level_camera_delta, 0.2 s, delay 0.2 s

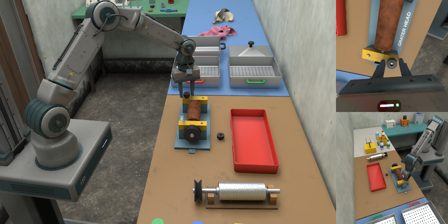R 46 691 1180, 1 100 0, -98 1 -22, 39. Camera 1647, -3 55 83, 100 5 0

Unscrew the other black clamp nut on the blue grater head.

R500500501501595500500
